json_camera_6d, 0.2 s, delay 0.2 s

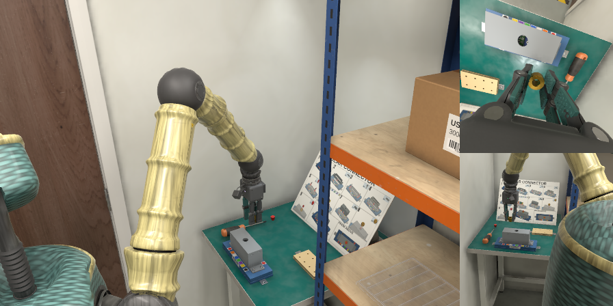R 84 232 1508, 6 90 43, -43 -37 82, 25. Camera 1009, -6 -90 -43
{"arm": {"position": [0.084, 0.232, 1.508], "rotation": [-0.901, 0.235, -0.364, -0.430, -0.370, 0.824], "gripper": 0.025}}

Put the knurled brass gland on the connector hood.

{"arm": {"position": [0.053, 0.259, 1.453], "rotation": [-0.901, 0.230, -0.367, -0.429, -0.364, 0.827], "gripper": 0.000}}
